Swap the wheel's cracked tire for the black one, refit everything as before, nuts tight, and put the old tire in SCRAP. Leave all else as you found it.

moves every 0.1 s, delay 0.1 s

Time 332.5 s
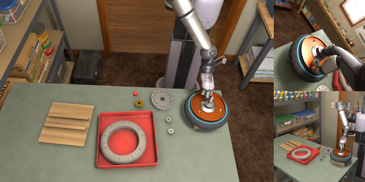C554 R579715401500600500504500400019t513523604i520556605m505554605r492534555e535620460

R502499501500527500500t501518494i499489497m500490496
Rr500500498
Rt503518494r500500498
Rt504518494i498491497r500500498
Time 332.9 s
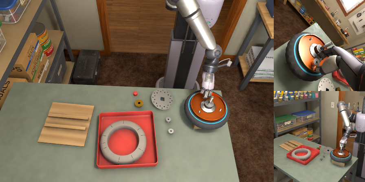C554 R580715401500600500480500402017t511524604i521554605m505554605r492534552e540620459

hold
Rt505518494r500500498
R501499501500505500500t505524491i498488496m499487495r500500498
R501499501500516500500t506527489i498486495m499485494r500501498
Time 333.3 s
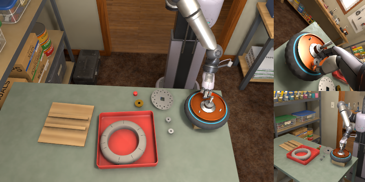C554 R580715401500600500478500402017t511524604i520554605m505554605r492534550e540620459

R502499501499528500500
R502499501499537501500t505526489i497487495m500487494r500501499
R502499501500535501500t504524491i497488496m501489495r500501499
R502499501500525500500t504521492i497489496m501490495
